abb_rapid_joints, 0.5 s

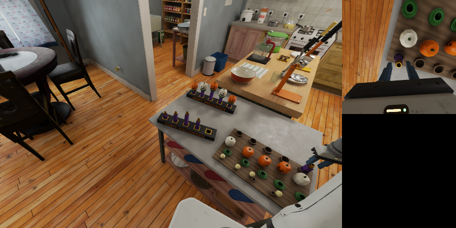R joints 31 45 86 0 49 -38, 587 -310 100, 0 0 -100, -12 99 0, 38. Torso joints 551. Base. Camera -4 188 745, 63 33 -71, 46 -89 0
MoveAbsJ [30.5,44.8,86.4,0.1,48.8,-37.6], vmax, fine, tool0;
g_MoveTo 38.5;
Set_torso [550.9];
Set_base [0.0,0.0,0.0];

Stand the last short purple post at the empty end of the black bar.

MoveAbsJ [30.5,48.0,86.8,0.1,45.1,-37.4], vmax, fine, tool0;
